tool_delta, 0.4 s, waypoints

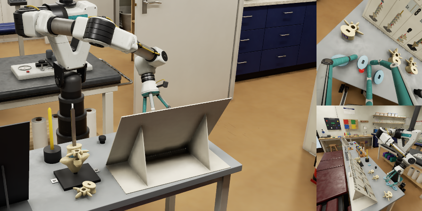R 25 830 1664, 21 81 -55, -88 -9 -46, 32, tips 0 -49 199, 8 5 199, -7 4 200. Base. Camera 849, 1 40 92, 100 -4 0

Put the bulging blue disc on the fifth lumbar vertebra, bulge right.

R498500503500500500499t500505500i499499500m500500500 B500500500
